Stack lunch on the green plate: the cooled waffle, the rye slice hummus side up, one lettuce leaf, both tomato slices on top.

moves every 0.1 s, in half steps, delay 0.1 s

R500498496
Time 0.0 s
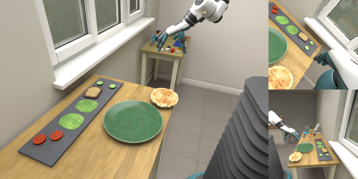C535 R545577445500600500402500520096t515488623i521606624m504606625r487607622l472604602e626476466

B499503500
B497510500
R501496494 B495521500
B493531500
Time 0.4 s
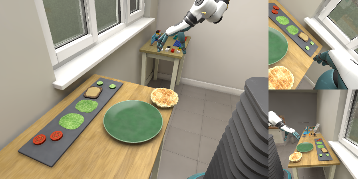C535 R545577442500600499402500520096t515488623i521606624m504606625r487607622l472604602e626476460

B491539500
B489545500
B487550500
B487552500
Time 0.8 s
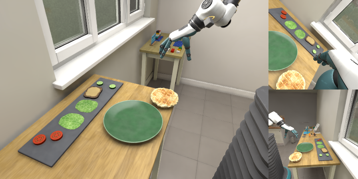C535 R546577420500600500402500520096t515488623i521606624m504606625r487607622l472604602e627476440

B487553501
B487551501
R500498500 B488547500
B490542500
